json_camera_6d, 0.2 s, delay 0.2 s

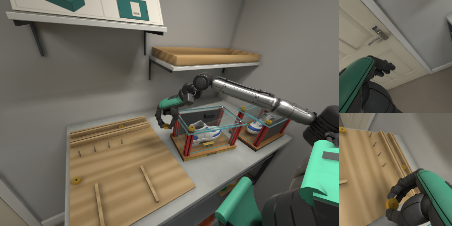R -13 46 552, -9 85 52, -93 -25 26, 16, tips 15 30 125, 24 60 126, 6 63 125, -10 41 58, -21 41 53. L -478 65 49, -9 85 52, 66 44 -61, 96, tips 15 12 123, 21 -106 124, 4 -106 125, -13 -107 122, -28 -104 102. Base. Head -42 26. Camera 493, 9 -85 -52
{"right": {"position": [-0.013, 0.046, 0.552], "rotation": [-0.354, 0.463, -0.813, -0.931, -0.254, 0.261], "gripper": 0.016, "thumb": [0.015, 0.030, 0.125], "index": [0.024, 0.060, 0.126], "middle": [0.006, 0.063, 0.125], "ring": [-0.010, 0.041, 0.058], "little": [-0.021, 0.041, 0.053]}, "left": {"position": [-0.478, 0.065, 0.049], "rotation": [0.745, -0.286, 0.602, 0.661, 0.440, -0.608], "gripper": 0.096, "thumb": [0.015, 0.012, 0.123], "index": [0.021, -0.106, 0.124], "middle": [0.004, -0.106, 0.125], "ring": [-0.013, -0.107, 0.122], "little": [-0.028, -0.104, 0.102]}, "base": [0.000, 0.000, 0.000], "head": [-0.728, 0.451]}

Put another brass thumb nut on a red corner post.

{"right": {"position": [0.031, -0.026, 0.593], "rotation": [-0.052, 0.519, -0.853, -0.996, -0.095, 0.003], "gripper": 0.002, "thumb": [0.016, 0.043, 0.122], "index": [0.023, 0.053, 0.124], "middle": [0.006, 0.057, 0.123], "ring": [-0.010, 0.041, 0.057], "little": [-0.021, 0.042, 0.051]}, "left": {"position": [-0.478, 0.065, 0.049], "rotation": [0.745, -0.286, 0.603, 0.661, 0.440, -0.608], "gripper": 0.096, "thumb": [0.015, 0.012, 0.123], "index": [0.021, -0.106, 0.124], "middle": [0.004, -0.106, 0.125], "ring": [-0.013, -0.107, 0.122], "little": [-0.028, -0.104, 0.102]}, "base": [0.000, 0.000, 0.000], "head": [-0.728, 0.451]}
